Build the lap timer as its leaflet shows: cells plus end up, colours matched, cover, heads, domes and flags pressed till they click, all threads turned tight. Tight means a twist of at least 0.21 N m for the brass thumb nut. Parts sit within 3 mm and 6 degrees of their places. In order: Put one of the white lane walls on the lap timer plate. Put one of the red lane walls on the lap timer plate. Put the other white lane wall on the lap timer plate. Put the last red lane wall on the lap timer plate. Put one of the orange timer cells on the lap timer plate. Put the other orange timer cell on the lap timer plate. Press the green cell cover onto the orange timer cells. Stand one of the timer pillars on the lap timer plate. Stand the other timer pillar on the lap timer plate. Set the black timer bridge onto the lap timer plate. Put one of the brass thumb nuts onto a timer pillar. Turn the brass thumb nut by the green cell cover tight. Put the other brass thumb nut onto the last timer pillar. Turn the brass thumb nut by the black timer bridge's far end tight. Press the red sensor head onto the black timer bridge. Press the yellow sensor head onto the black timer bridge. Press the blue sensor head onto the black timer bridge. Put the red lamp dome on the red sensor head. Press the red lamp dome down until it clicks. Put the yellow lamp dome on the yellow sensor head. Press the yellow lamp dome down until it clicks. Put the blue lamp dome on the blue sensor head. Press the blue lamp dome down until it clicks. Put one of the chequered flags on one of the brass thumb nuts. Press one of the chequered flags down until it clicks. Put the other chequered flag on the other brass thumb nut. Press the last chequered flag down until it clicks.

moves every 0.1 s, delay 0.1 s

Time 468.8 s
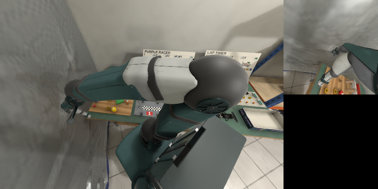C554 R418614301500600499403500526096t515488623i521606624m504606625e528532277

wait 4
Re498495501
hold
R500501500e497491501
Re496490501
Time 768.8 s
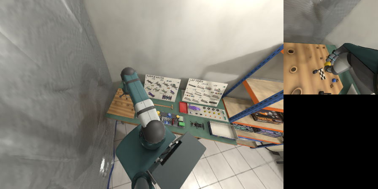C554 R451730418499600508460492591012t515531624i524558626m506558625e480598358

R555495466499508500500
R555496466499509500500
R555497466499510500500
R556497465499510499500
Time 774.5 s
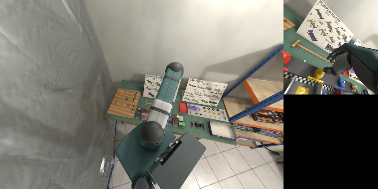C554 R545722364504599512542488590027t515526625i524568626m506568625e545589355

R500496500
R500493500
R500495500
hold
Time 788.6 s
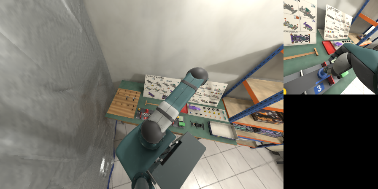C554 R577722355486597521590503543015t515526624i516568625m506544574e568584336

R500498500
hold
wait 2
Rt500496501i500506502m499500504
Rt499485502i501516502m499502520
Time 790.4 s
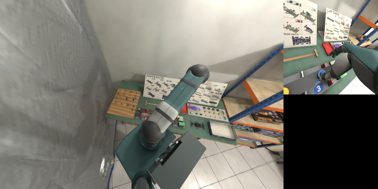C554 R575717356486597521589503546076t515502625i524592626m506594625e566579335

R460497525499482497500t500509500i500490500m500488500
R454504527499481497500t500510500i500489500m500488500
R453507527500480497500t500510500i500489500m500488500
R452508528500480496500t500509500i500489500m500489500
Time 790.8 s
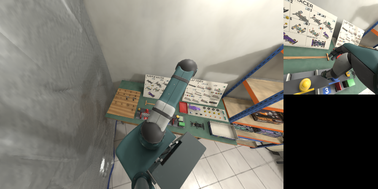C554 R558717366486598515573500568051t515513625i524581626m506578626e555578344

R451508529500479496500t500509500i500493500m500495500
R450508529500479496500t500503500i500494500m500496500
R449508530501480497500t500504500i500496500m500498500
R448508529501480497500t500503499i500497499m500497499
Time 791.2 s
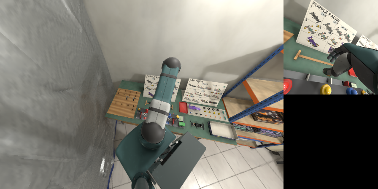C554 R538720378488599511548496587033t515522625i524571626m506570626e539582354

R446508530501479496500t500508498i500496499m500496499
R444508531502479496500t500501500i500499500m500501500
R444509531502480496500i500501500
R443509531502481496500t500498501
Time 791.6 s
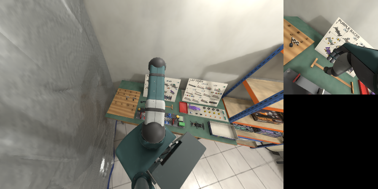C554 R515724391492599510519492598026t515526624i524568625m506568625e520585360

R443508531502482496500i500501500
R443508531502482496500
R443508531503483496500
R445510530503484497500
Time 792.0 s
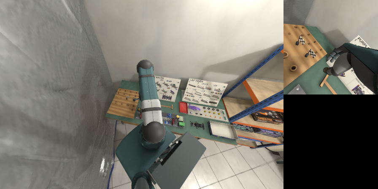C554 R492728405496599510491489599029t515525625i524569625m506569625e504590361

R450515527503487497500
R459519521502490498500
R476520512502494499500
R490517505
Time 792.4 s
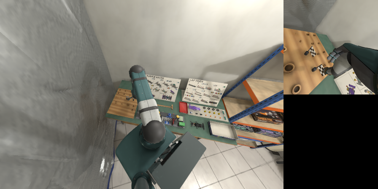C554 R473734415498599513473487595029t515525625i524569625m506569625e492599362

R497510501
R499503500500500500500
hold
R500500500
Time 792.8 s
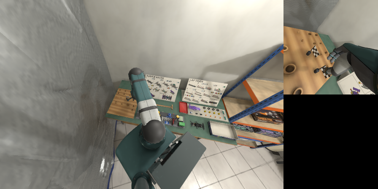C554 R472738416498599514472486595029t515525625i524569625m506569625e490604362

hold
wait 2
R500506500
R500514500
R500521499
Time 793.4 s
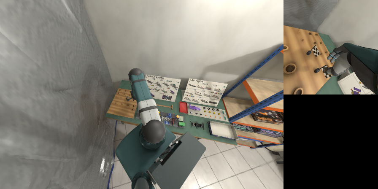C554 R472740416498599514472486595029t515525625i524569625m506569625e490605362

R500525500
R500528500
R500528500
R500522500
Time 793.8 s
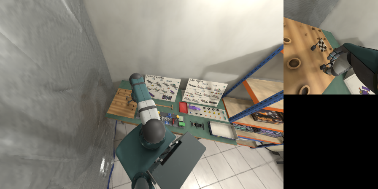C554 R472752416498599513472487595029t515525625i524569625m506569625e490616363

R500515500
R500507500
hold
R500500500
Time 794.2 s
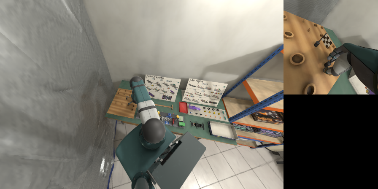C554 R472757416498599514472486595029t515525625i524569625m506569625e490623363

hold
Rt500506500i500496500m500495500
hold
Rt500506500i500496500m500495500
Rt500505500i500496500m500495500
Rt500505500i500496500m500495500
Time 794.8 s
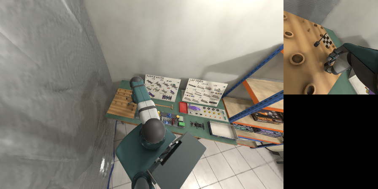C554 R472757416498599514472486595018t515531625i524565625m506564625e490623363

Rt500505500i500496500m500495500
Rt500500499i500495500m500495500
Rt500499499i500495500m500495500
Ri500497500m500499500
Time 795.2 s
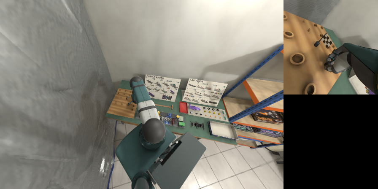C554 R472757416498599514472486595011t515533625i524559626m506558626e490623363

Rt500508499i500500499m500499499
Rt501514497i499499499m500498498
Rt502517495i499496498m500495497
Rt501514495i499494498m500494497
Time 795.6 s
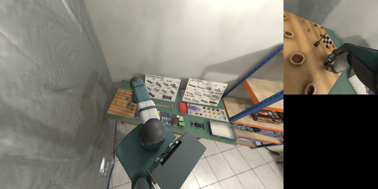C554 R472757416498599514472486595008t515535624i524559625m506558625e490623363

Rt501513496
hold
hold
R500493501
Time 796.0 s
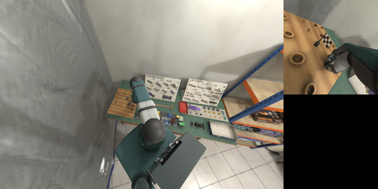C554 R472757416498599514472486595008t515535624i524559625m507557625e490623363

R500484501
R500471500
R502462495
R508460481
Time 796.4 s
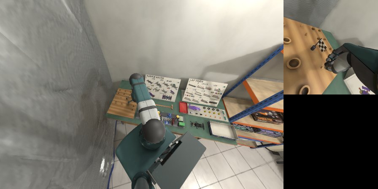C554 R472748416498599514472486595008t515535624i524559625m507557625e490616363

R515463465500501500500
R521469453500502500500
R524475448499503500500
R524478447499503500500
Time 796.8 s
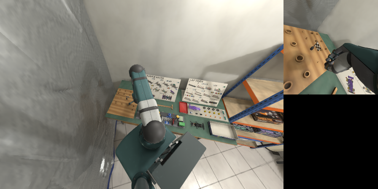C554 R479732400498599515474485595007t515536624i524559625m507557625e492598361

R524478447499503500500
R522479450499503500500
R520482456499503500500
R515487468
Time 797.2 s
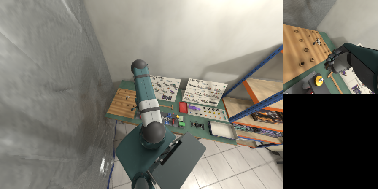C554 R489723378499599514478486597007t515536624i524559625m507557625e495588360

R509493480
R505497491500501500500
R502500497
hold
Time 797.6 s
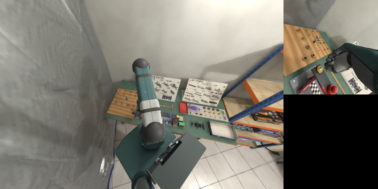C554 R492720370499599514480486597007t515536624i524559625m507557625e498586359

hold
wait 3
R501505500499500500500
R501511499498501500500
R501512499498501501500
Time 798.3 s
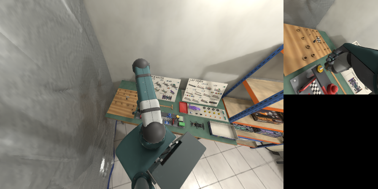C554 R492721370499599513480487597007t515536624i524559625m507557625e498587360

R501511499499501501500
R500509500
R500506500
R500504500
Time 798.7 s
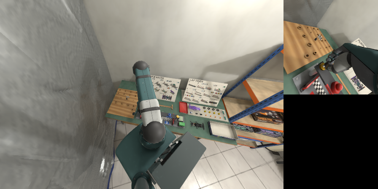C554 R492726370498599512482488598007t515536624i524559625m507557625e498592361

hold
hold
hold
Rt501507498i499497499m500497499
Rt500501500i500499500m500499500
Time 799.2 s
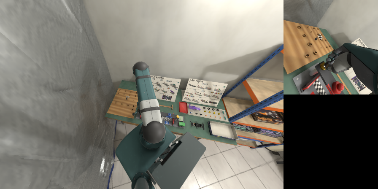C554 R492727370498599512482488598008t515535624i524559625m507557625e498593361

Rt500498500i500502500m500502500
Rt500496500i500504500m500504500
Rt500491500i500510500m500511500
hold
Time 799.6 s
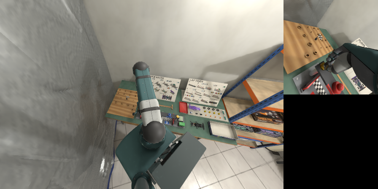C554 R492727370498599512482488598015t515532625i524562625m507561625e498593361

Ri500504500m500506500
hold
hold
hold
R500496500
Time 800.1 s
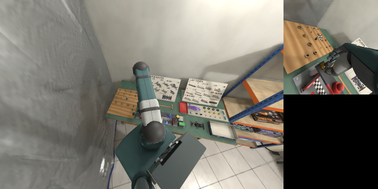C554 R492727370498599512482488598029t515525625i524568625m507569625e498593361

R500490500
R501484499501500500500
R501478499501501501500
R502477500501501501500
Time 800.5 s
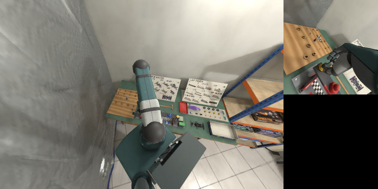C554 R493721370498599513482487598029t515525625i524568625m507569625e498589360

R504481500501501500500
R508487501500503500500
R511494504500504500500
R510498506500503500500
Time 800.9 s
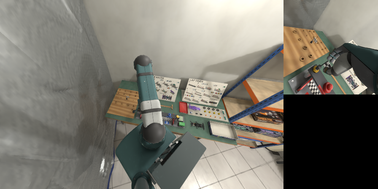C554 R495714370498599513485486598029t515525625i524568625m507569625e500580357

R507500506500502500500
R504500504500502500500
R503500502
R501496500
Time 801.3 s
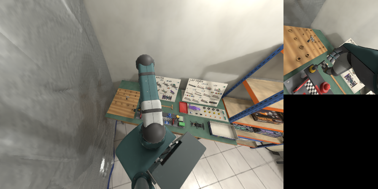C554 R498714372498599514489486598029t515525625i524568625m507569625e503579357

R498491498500499500500
R494487500500498500500
R490487505500497500500
R487490509500496500500
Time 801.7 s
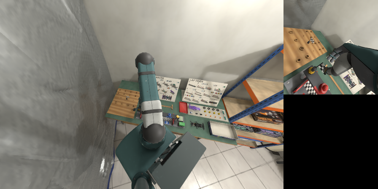C554 R496709372498599514487486598029t515525625i524568625m507569625e503576355

R487495509500496500500
R490498507
hold
hold
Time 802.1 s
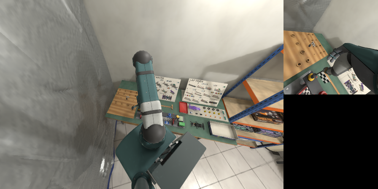C554 R491707376498599514483486598029t515525625i524568625m507569625e500572352

hold
R499500500
hold
hold
hold
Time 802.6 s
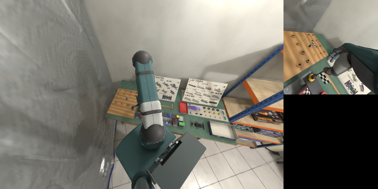C554 R491707376497599513483486598029t515525625i524568625m507569625e499572352

R508500504500502500500
R514501508500504500500
R515508509500504500500
R514515507500504500500
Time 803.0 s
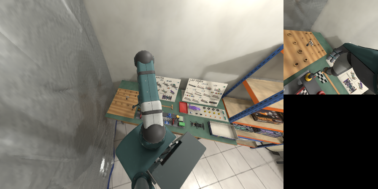C554 R495708378498599514487486598029t515525625i524568625m507569625e502572353

R509515502
R505510498500501500500
R503505496
R502501497
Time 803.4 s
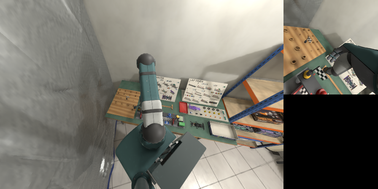C554 R498714378499599513490487599029t515525625i524568625m507569625e504578356

R500495500
R498491502
R493487499500498500500
R488485495500496500500
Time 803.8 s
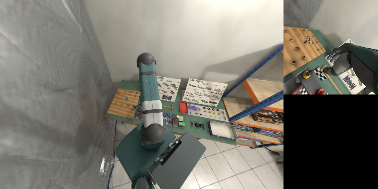C554 R498711378498599513489486599029t515525625i524568625m507569625e504576355

R485490493500495500500
R484496493500495500500
R490499496
hold
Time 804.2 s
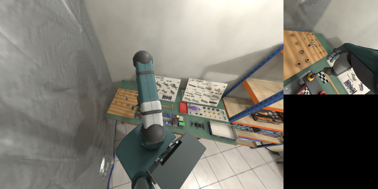C554 R492707376498599513483486598029t515525625i524568625m507569625e500572352

R499500500
hold
hold
hold
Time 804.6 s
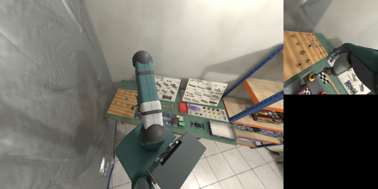C554 R491707376498599513482486598029t515525625i524568625m507569625e499572352

hold
R500504500
R500508500
R500509499
R500510499
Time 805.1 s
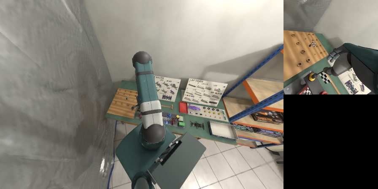C554 R491709376498599513482486598028t515525625i524568625m507569625e499573353

R500512500t500499500
R500511501t499496501
R500507503t500494502
R500502504t500493502
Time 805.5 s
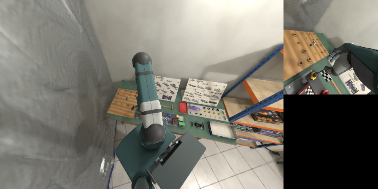C554 R491710375497599513483487598023t515530623i524568625m507569625e499574355

R500497503t500492502
R501493501
R501493500t500498501
Rt500502500
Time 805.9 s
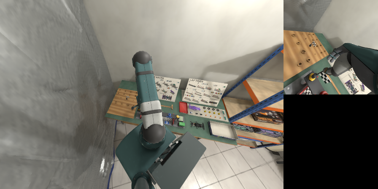C554 R491708375498599513482487598031t515523625i524568625m507569625e499572352

hold
Rt500502499
R499499500
R498493501
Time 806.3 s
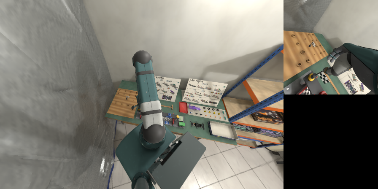C554 R491707375498599513483487598029t515525625i524568625m507569625e499571352

R495489505500499500500
R484501518500496500500
R472516532500494500500
R463524541500492499500
